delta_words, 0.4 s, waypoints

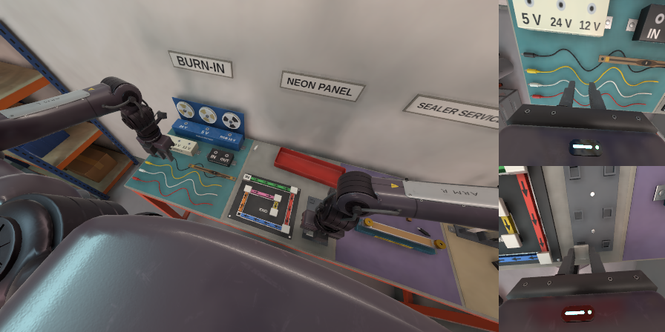R 214 602 121, 0 100 0, 95 0 -32, 27. L -335 549 396, 0 100 0, 95 0 -32, 26. Base. Camera 1472, 0 84 54, 100 0 0

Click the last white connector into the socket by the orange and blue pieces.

R left 26 up 22 away 8 tipaway 0 close 10 L right 0 B500500500
